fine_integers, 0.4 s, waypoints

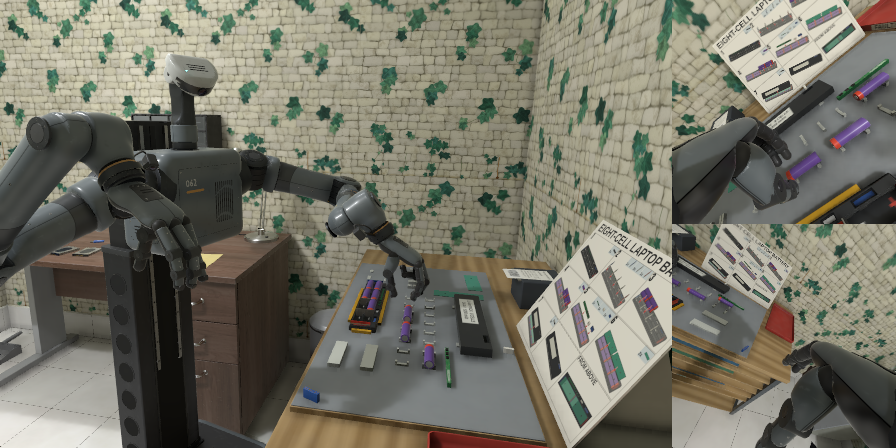R 399 -404 237, 0 -1 -100, 100 -1 0, 96, tips 17 -13 122, 29 106 123, 6 107 125, -18 107 121. L 619 93 71, 0 0 -100, -96 -26 0, 29, tips 16 -24 123, 26 -69 125, 6 -69 124, -13 -40 67. Base. Camera 923 -881 461, -43 87 -22, 89 45 2
39943,-40435,23691,22239,22094,-76,9600,1689,-1273,12193,2906,10601,12348,560,10704,12460,-1797,10683,12107,61946,9327,7095,24930,-19057,-44,2923,1639,-2369,12350,2556,-6935,12465,560,-6949,12430,-1311,-4027,6657,0,0,0

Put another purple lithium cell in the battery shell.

39934,-40415,23686,22240,22099,-75,9600,1682,-1267,12195,2905,10593,12351,560,10697,12462,-1797,10676,12109,63173,9341,6082,24947,-19078,52,2915,1650,-2365,12347,2528,-6944,12462,560,-6955,12427,-1325,-4056,6638,1,1,0
